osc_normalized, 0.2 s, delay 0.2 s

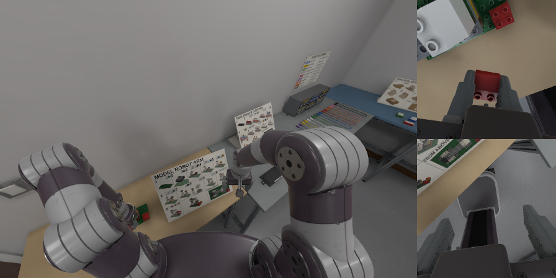R 325 -128 268, 0 0 -100, 0 -100 0, 94. L 222 366 119, -8 1 -100, -13 -99 0, 31. Base. Camera 24 0 872, 72 -1 -69, -1 -100 0

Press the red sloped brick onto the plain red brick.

[0.000, -0.002, 0.000, 0.000, 0.000, 0.000, -1.00, 0.067, -0.042, -0.045, 0.002, -0.008, -0.233, 0.52, 0.000, 0.000, 0.000]
